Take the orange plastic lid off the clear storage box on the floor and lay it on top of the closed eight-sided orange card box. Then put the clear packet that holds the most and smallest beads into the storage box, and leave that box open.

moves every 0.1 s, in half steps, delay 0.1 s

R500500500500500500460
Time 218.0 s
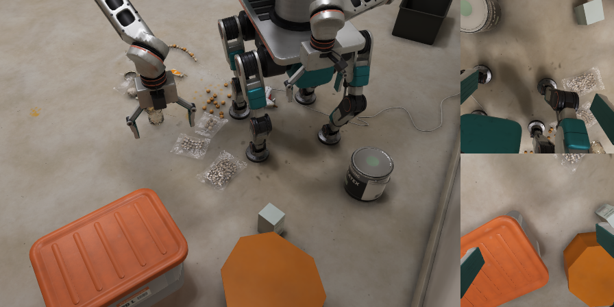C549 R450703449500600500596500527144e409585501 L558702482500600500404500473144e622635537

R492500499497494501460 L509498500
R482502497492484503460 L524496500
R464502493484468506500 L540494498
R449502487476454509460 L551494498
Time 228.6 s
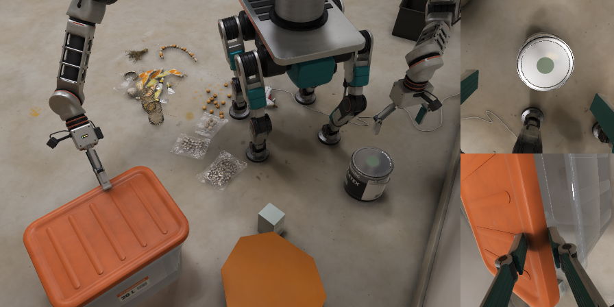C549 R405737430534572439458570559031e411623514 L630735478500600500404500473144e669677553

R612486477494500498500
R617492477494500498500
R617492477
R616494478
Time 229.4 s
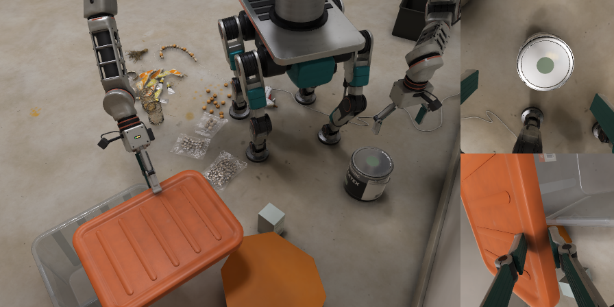C549 R448734421533570437460571558031e412625516 L630735478500600500404500473144e669677553

R621496476
R622498475496500498500
R624498475
R623500477
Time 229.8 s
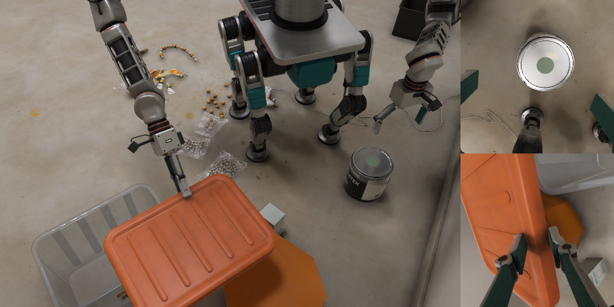C549 R467734418532570436460571558031e414631510 L630735478500600500404500473144e669677553

R624500475
R624500475497500497500e539572471
R624500475e548580475
R624502475496500498500e558586482
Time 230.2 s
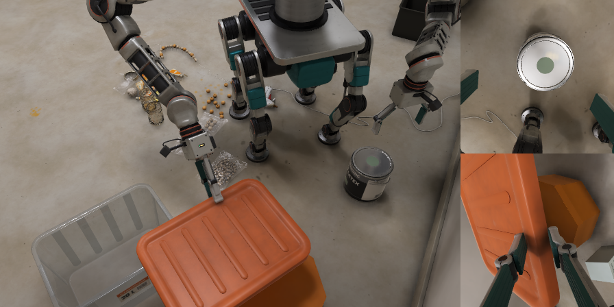C549 R490735414532570436461571559031e419643503 L630735478500600500404500473144e669677552

R620514476498500499500e570592485
R612530477e581594489
R590554483e582586496
R566574489e579574504
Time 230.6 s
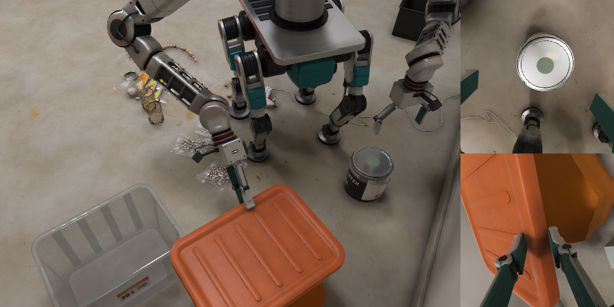C549 R513740409531571437461571559031e433659499 L630735478500600500404500473144e669677553

R537590494e570560511
R516598498e564550513
R502604501e562544514
R499600502e564540513
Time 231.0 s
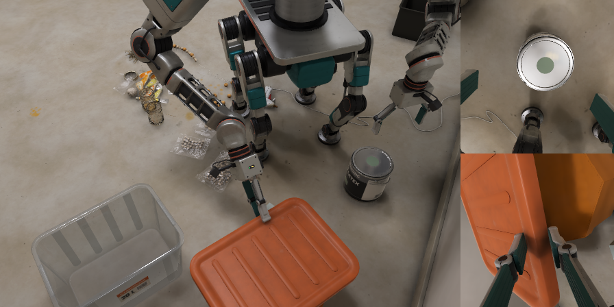C549 R518755408532570436461571559031e444669500 L630735478500600500404500473144e669677553

R498586504e558534512
R498566504e550528511
R497546501497502501500e537522510
R499534502e531518509
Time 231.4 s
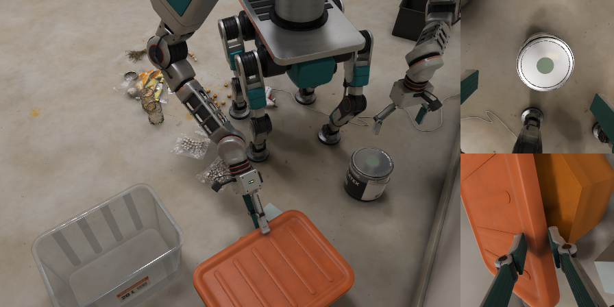C549 R518771408532570436461571559031e453674501 L630735478500600500404500473144e669677553

R500524500e526514509
R500516500e520510509
R498508499e514506508
Re508504506
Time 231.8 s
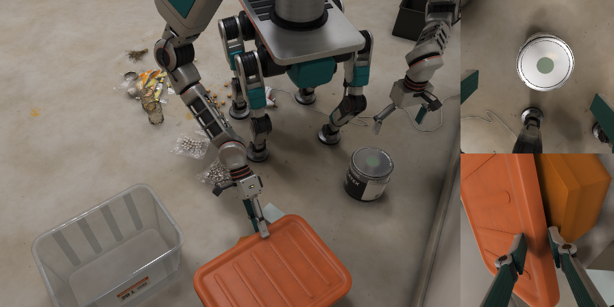C549 R518775408532570436461571558031e456676501 L630735478500600500404500473144e669677553

hold
hold
R501498498500500500511
R501492498500500500514
R498480504
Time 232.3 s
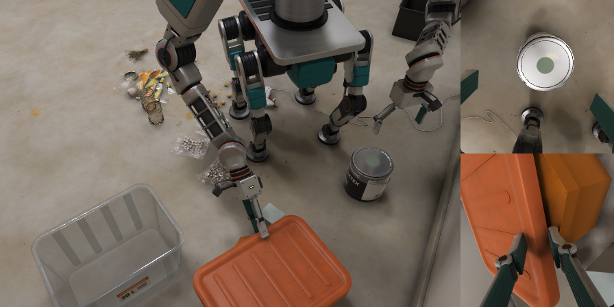C549 R518775408532570436462571559031e456676501 L630735478500600500404500473144e669677553

R494464515502500501500
R484446532504498502500
R473434547506496502540
R457444573515490506540
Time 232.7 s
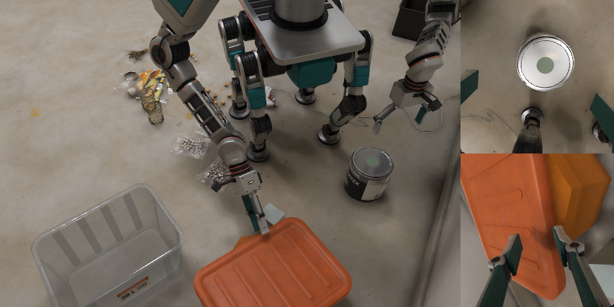C549 R516768412531571437461570559049e447670503 L630735478500600500404500473144e669677553

R443462597526484511540
R431480614535480515540
R424492624539480517540
R422502625539480517540
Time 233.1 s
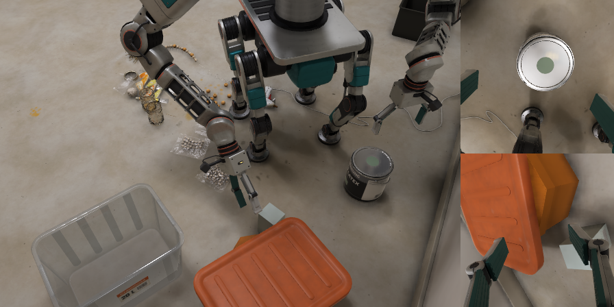C549 R506761429531582452450557565094e428654497 L630735478500600500404500473144e669677553

R422508625539478517538
R421512623537478516500
R421518623536480518500
R421524621534482517500
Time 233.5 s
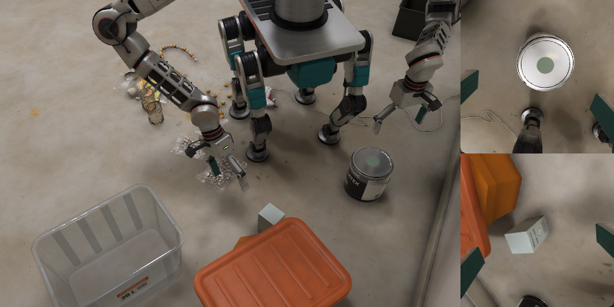C549 R492762451526593475437536568143e418641489 L630735478500600500404500473144e669677553

R422530619535482515500
R425540618539480517500
R430552611539478517500
R449570591531482514500
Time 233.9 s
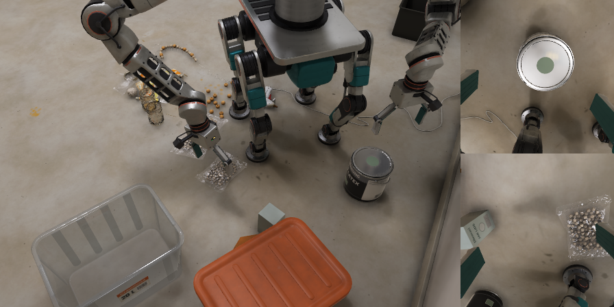C549 R478768473518598499426514566143e417637485 L630735478500600500404500473144e669677553

R468584569520488509500
R490584544513494506500
R500574524507496505500
R504558511505498504500
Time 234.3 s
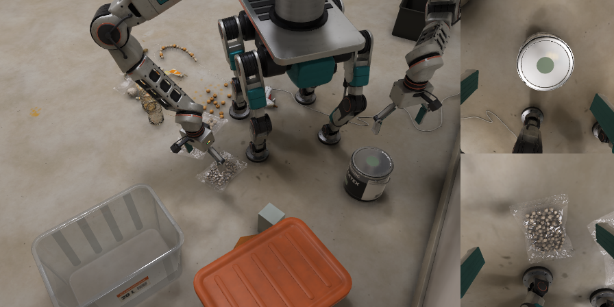C549 R472782484512599512421502561143e423647485 L630735478500600500404500473144e669677553

R504542506
R504524502
R502510501
hold
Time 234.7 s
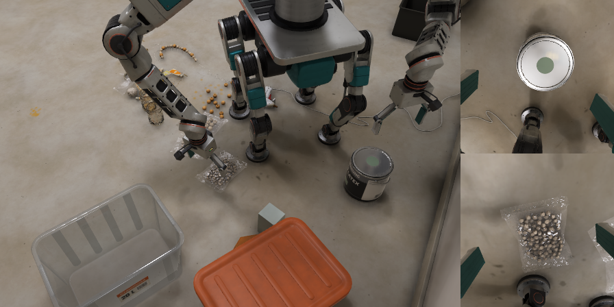C549 R473790485511599514421500561143e427651486 L630735478500600500404500473144e669677553

hold
R501520503
R504542506
R507564509
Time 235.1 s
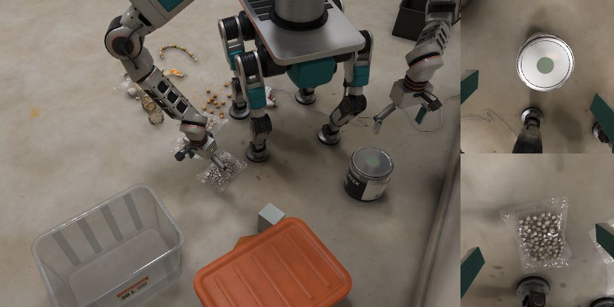C549 R473793486510599514420500561143e428654486 L630735478500600500404500473144e669677553

R510574511e552556512
R510580511500500500500e561558511
R510580513
R507568509
